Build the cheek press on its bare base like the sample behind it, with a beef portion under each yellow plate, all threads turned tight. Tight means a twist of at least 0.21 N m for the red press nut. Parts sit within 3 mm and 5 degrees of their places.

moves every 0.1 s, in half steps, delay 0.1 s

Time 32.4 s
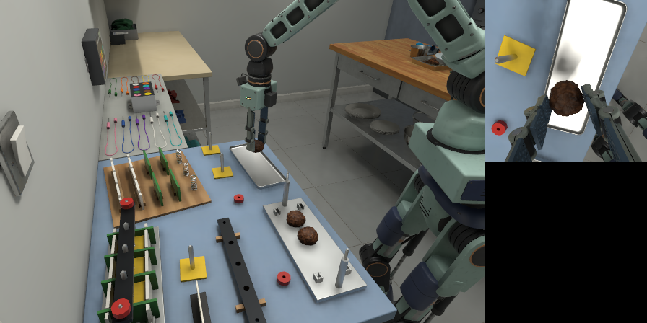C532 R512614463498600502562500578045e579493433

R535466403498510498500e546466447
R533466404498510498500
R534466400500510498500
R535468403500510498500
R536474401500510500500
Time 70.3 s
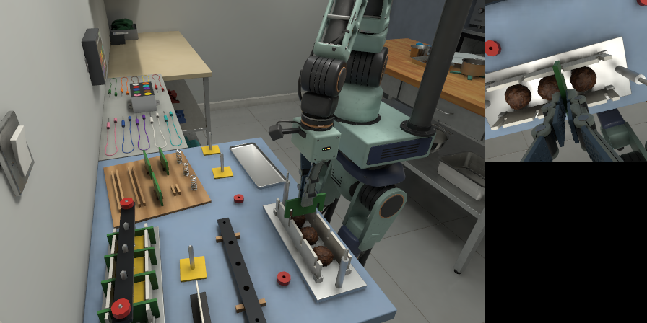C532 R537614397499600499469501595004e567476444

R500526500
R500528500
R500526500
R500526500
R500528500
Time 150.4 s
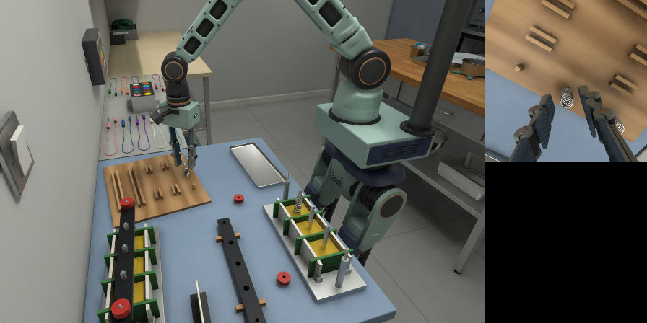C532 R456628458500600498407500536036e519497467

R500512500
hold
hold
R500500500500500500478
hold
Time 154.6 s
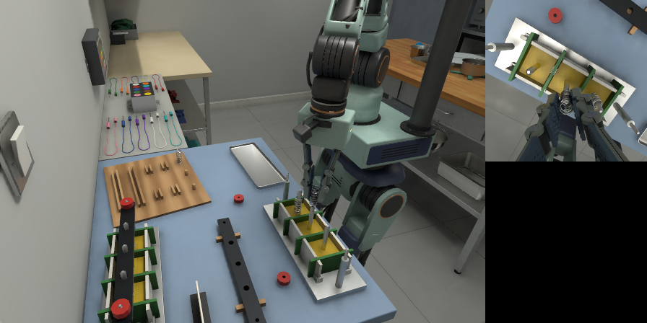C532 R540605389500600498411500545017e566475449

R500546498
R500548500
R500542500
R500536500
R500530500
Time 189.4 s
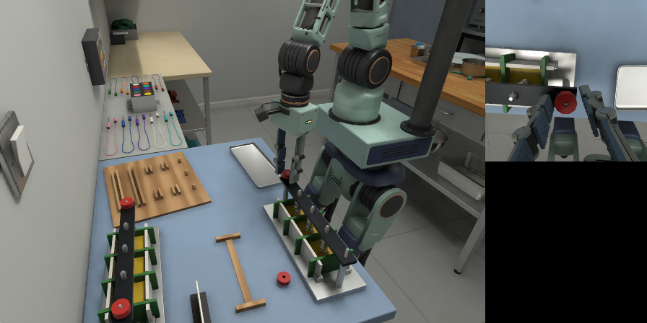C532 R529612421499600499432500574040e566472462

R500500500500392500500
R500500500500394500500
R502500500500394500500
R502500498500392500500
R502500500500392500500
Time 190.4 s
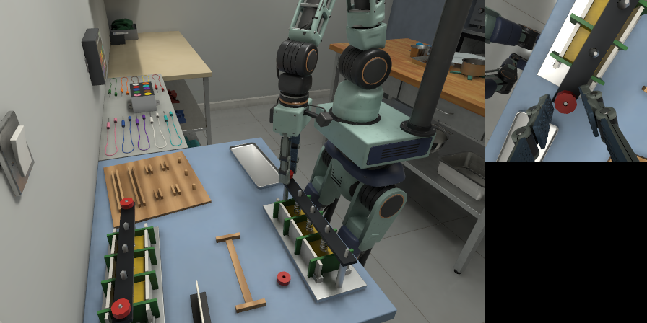C532 R529612421501600499473500404040e562473465

R500500502500392500500
R500500502500418500500
R502500500500460500500
R500500500500490500500
hold
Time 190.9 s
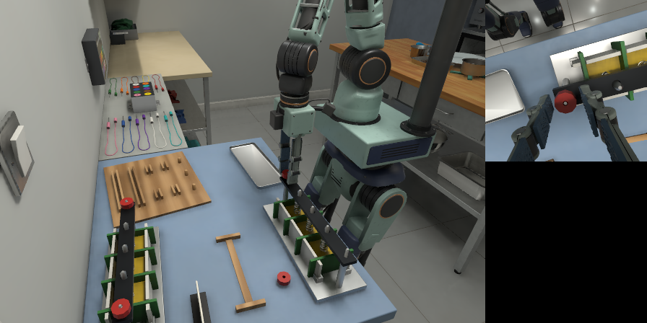C532 R530612421501600500530500405040e560473466

R500500500500500500460
hold
hold
hold
hold
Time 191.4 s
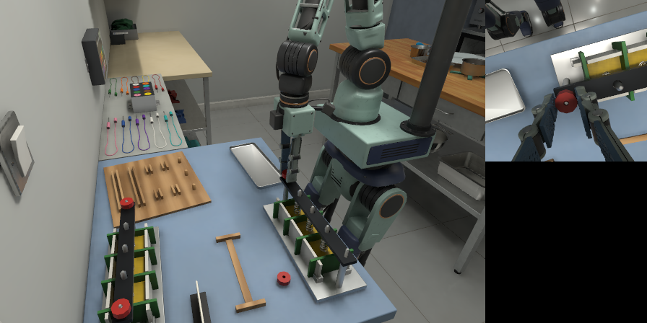C532 R529612421501600500531500405027e560473466

hold
R500500498498524500500
R500500498498564500500
R500500498500592500500
R500500498500602500500
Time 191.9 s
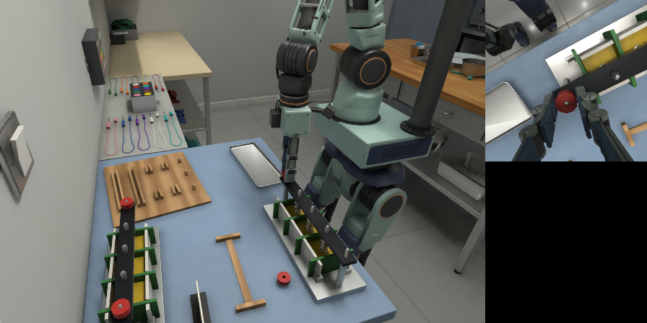C532 R529612421501600500501500400027e561473465

R500500498500604500500
R498500498500604500500
R498500498500602500500
R498500498500602500500
R498500498500602500500
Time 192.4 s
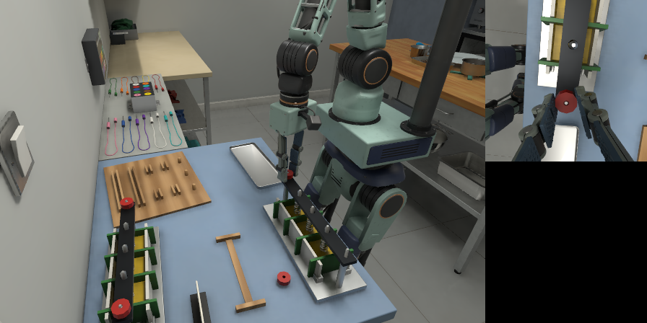C532 R529612421500600498412500452027e564473464

R498500498500602500500
R496500499500602500500
R496500499500602500500
R496500499500602500500
R496500499500602500500
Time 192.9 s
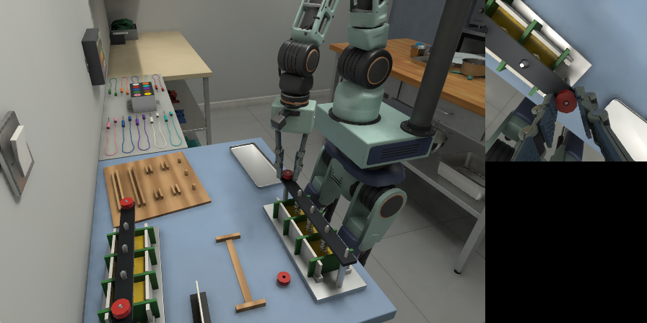C532 R529612421499600498410500544027e566472462

R496500499500604500500
R498500502500604500500
R498500502500602500500
R498500502500604500500
R498500502500604500500
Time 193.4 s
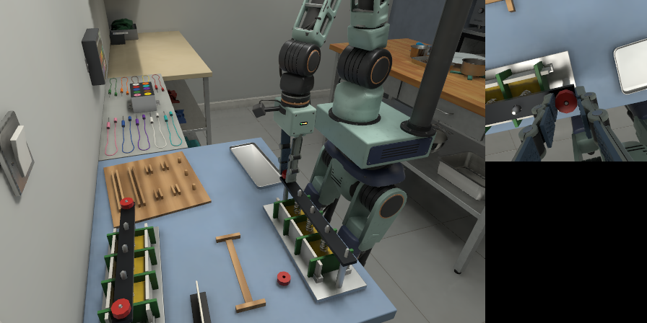C532 R529612421499600499485501599027e567472461

R498502502500602500500
R500502502500602500500
R500502502500602500500
R500502502500602500500
R500502502500604500500
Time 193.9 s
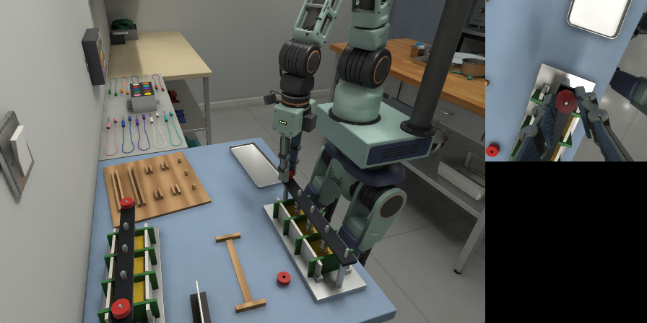C532 R529612421499600500573501569027e568472459

R500502502500604500500
R502502502502602500500
R502502502502602500500
R502502500500602500500
R502502500500580500500
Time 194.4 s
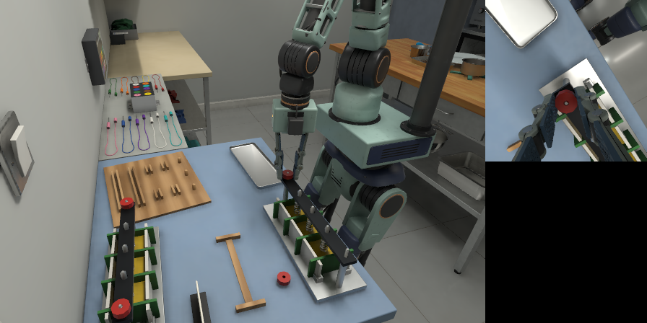C532 R529612421500600501599501489027e568473458

R502502500500538500500
hold
hold
R502502500500500500512
hold
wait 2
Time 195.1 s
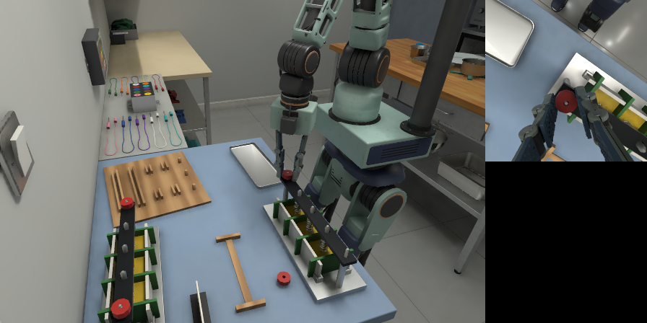C532 R529612421500600501592500462027e569473458

hold
R500500500500498500500
R498498500500492500500
R498498500500454500500
R498500502500414500500
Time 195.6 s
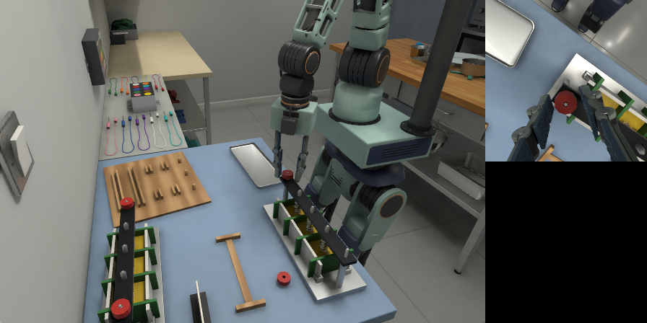C532 R529612421500600501595500468039e568473458

R500500502500396500500
R500500500500394500500
R498500500500394500500
R498500500500392500500
R498500500500392500500
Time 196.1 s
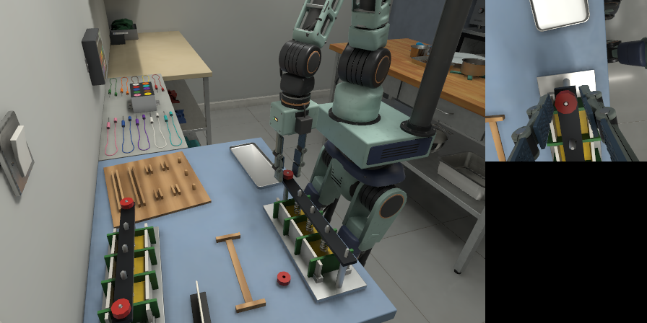C532 R529612421499600501585501552039e568473459

R498500500500392500500
R498500500500392500500
R500500498500392500500
R500500498500392500500
R500500498500392500500
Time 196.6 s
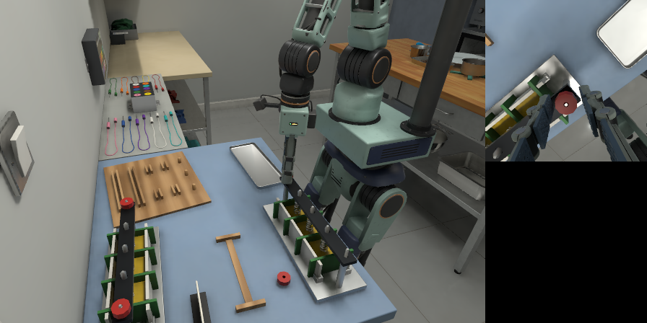C532 R529612421498600499501501600039e567472461

R500502498500392500500
R500502498500392500500
R500500500500394500500
R500498500500394500500
R500500498500394500500
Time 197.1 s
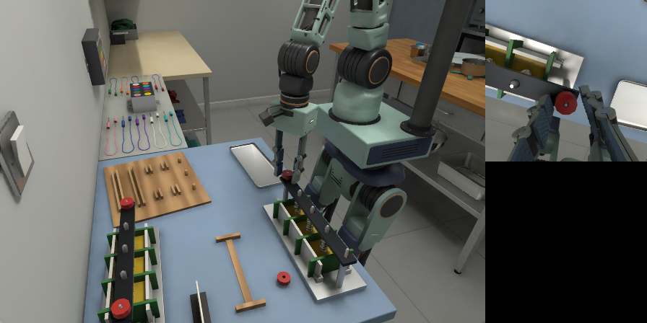C532 R529612421499600498416500554039e565473462

R500500498500392500500
R500500500500390500500
R502500500500392500500
R502500500500392500500
R502500500500392500500e488502512
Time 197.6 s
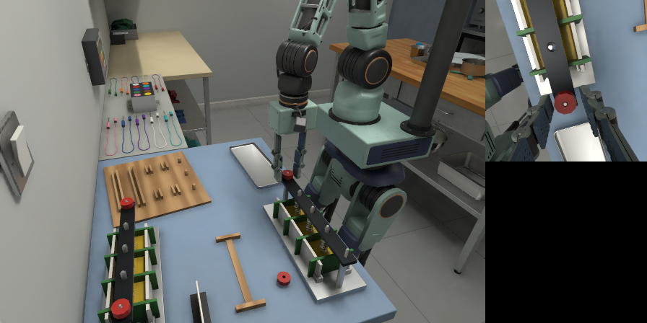C532 R529612421501600498414500449039e563473463

R502500500500392500500
R502500502500392500500
R502500500500394500500
R500500500500394500500
R500500502498392500500
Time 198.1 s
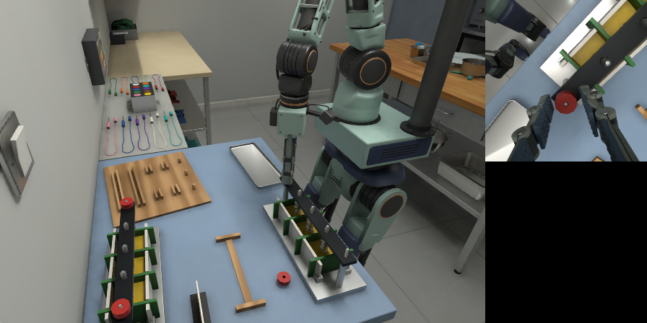C532 R530612421501600500497500400039e560473466

R500500502498398500500
R502500502500440500500
R500500500500478500500
hold
R500500500500500500460
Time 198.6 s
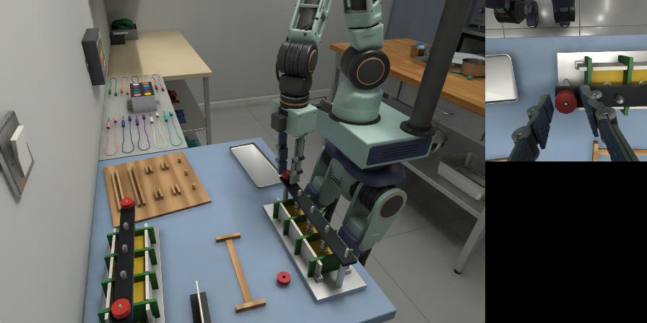C532 R529612421501600500553500415039e559474467

hold
hold
hold
hold
hold
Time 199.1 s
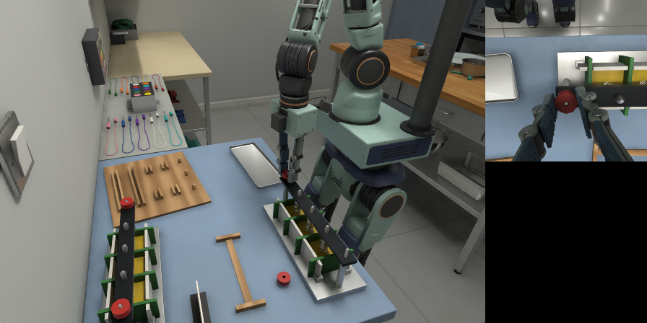C532 R529612421501600500553500415027e559474467

R500500498500508500500
R500500498500546500500
R500500498500586500500
R500500498500606500500
R500500498500606500500
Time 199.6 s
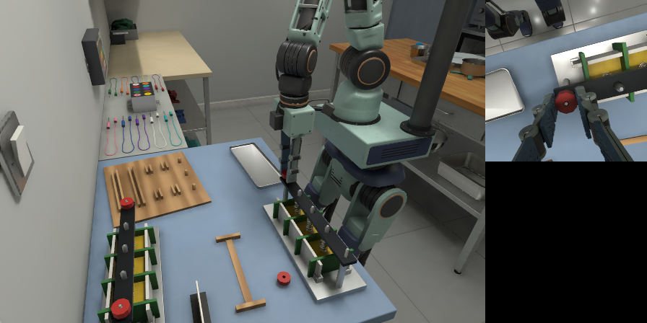C532 R529612421501600500522500403027e560473466

R501500496500608500500
R499500496500606500500
R498500498500608500500
R498500498500608500500
R498500498500606500500
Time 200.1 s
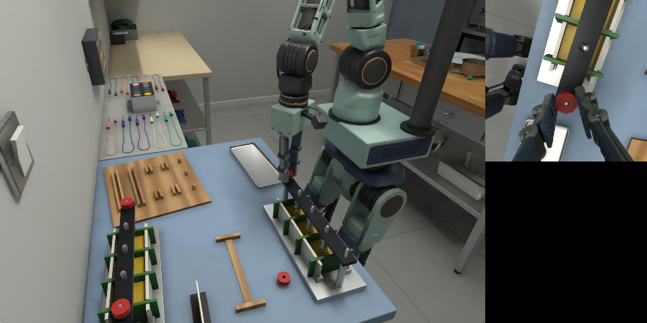C532 R529612421500600498423499437027e563473464

R496500497500608500500
R496500497500608500500
R496502499500608500500
R496502499500606500500
R496502499500608500500
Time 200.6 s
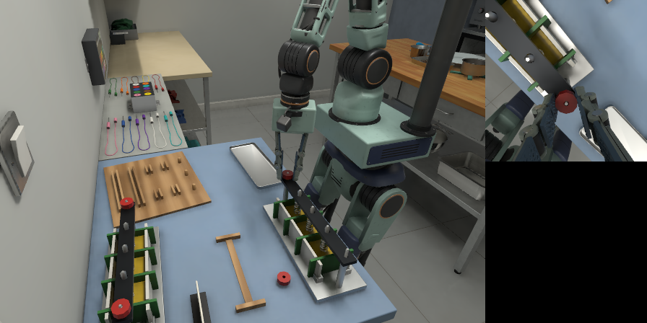C532 R529612421499600498402500522027e565473463

R496502499500608500500
R498502502500608500500
R498502502500606500500
R498502502500608500500
R498502502500610500500
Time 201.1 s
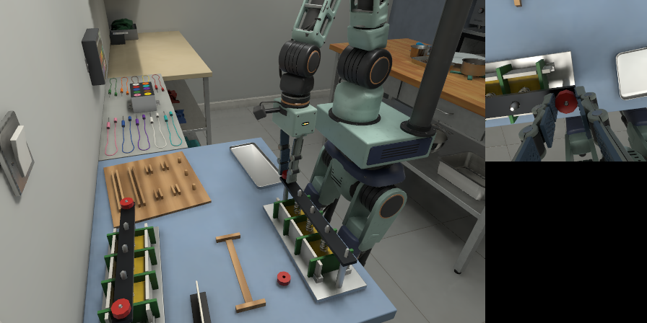C532 R529612421499600499466500594027e566473461

R498502502500608500500
R500502502500608500500
R500502502500608500500
R500502502500608500500
R500502502500606500500
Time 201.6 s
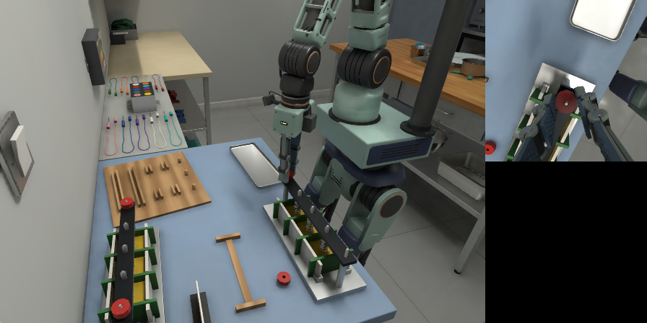C532 R529612421499600500570501571027e567473459

R500502502500608500500
R502502500500608500500
R502502500500606500500
R502502500500598500500
R502502500500564500500
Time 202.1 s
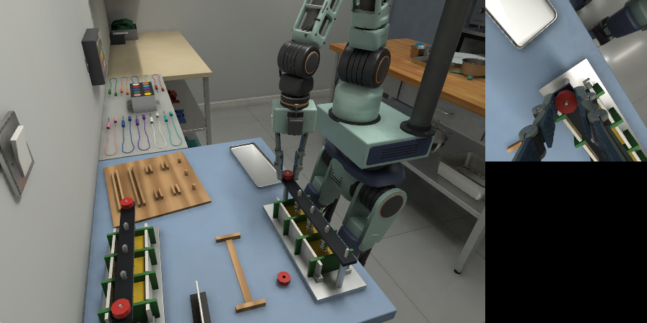C532 R529612421500600501599500489027e568473458

hold
hold
hold
R500502500500500500513
hold
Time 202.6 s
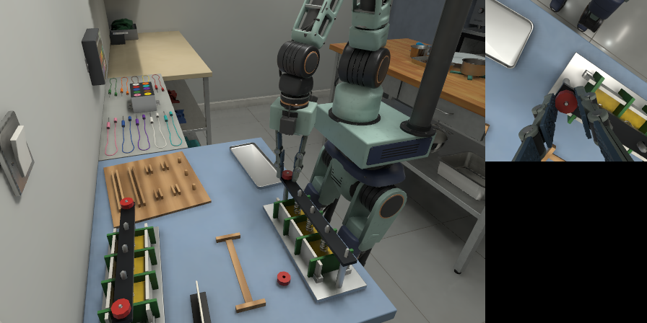C532 R529612421500600500592500461027e568473458

hold
hold
R500500500500476500500
R500500500500432500500
R500500502500402500500
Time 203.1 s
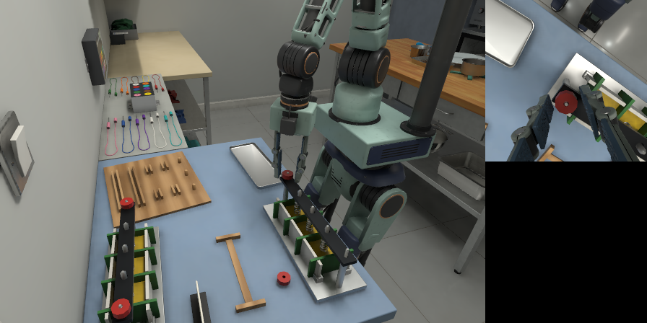C532 R529613421500600500597500474040e568473458

R498500502500394500500
R498500500500394500500
R498500500500394500500
R500500500500394500500
R498500500500392500500
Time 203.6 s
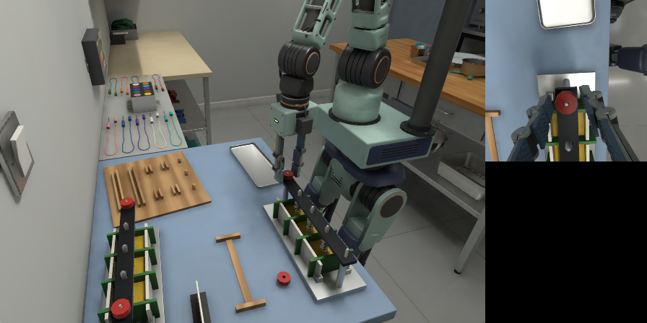C532 R529613421499600500574501567040e567473459

R498500500500392500500
R498500500500392500500
R500500498500394500500
R500500498500392500500
R500500498500392500500
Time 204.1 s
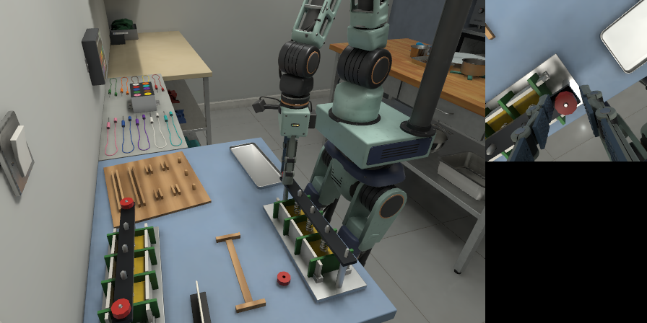C532 R529613421498600499483500599040e566473461

R500500498500392500500
R500500498500392500500
R500500500500394500500
R500500500500392500500
R500500498500394500500
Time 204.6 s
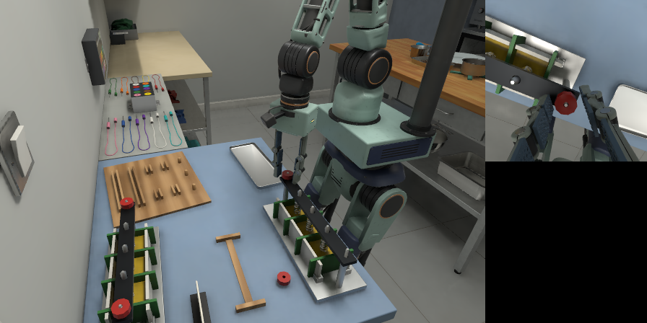C532 R529613421499600498412500547040e565473462

R500500498500392500500
R502500500500392500500
R502500500500394500500
R502500500500394500500
R500500500500392500500
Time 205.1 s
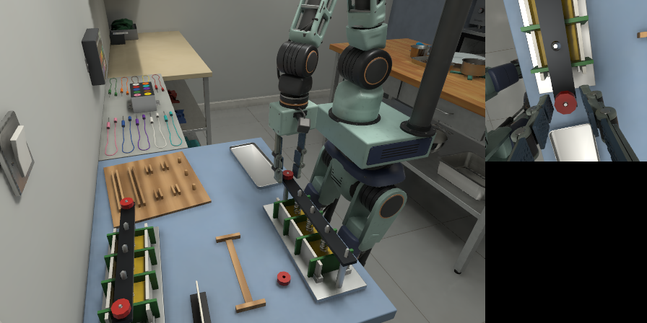C532 R529613421500600498413499450040e563473463

R502500500500392500500
R502500502500392500500
R502500502500394500500
R500500502500392500500
R500500500500394500500e483502513
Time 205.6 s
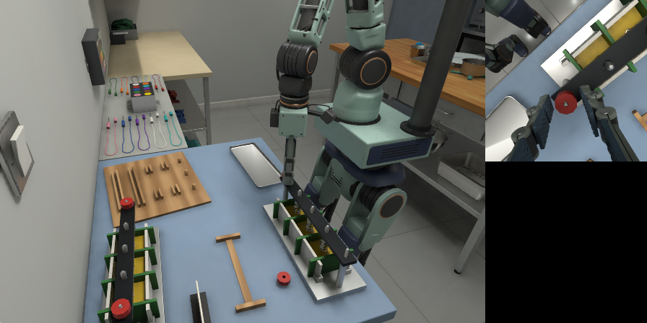C532 R530613421501600500496500400040e561473465

R500500500500416500500
R500500502500462500500
R500500500500492500500
hold
R500500500500500500460
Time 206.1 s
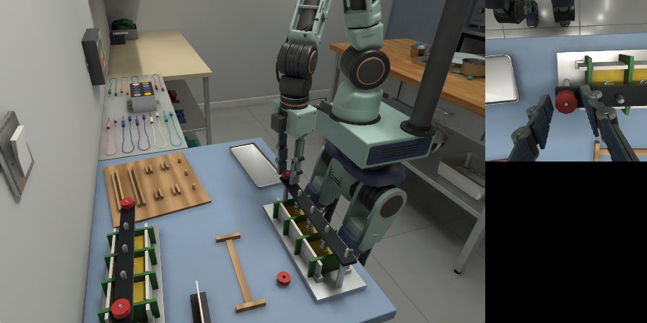C532 R530612421501600500552500414040e558474467

hold
hold
hold
hold
hold
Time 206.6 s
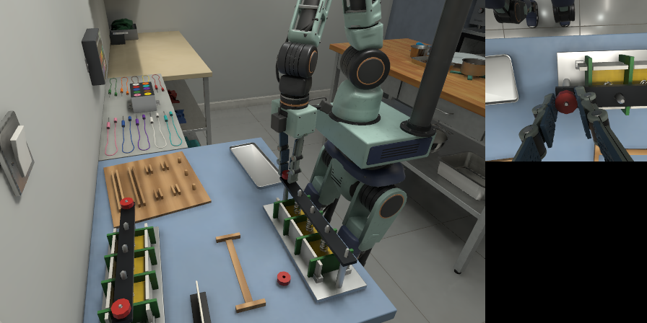C532 R529613421501600501552500415026e558474467

R500500498500524500500
R500500498500568500500
R500500498500598500500
R500500498500606500500
R498500498500606500500
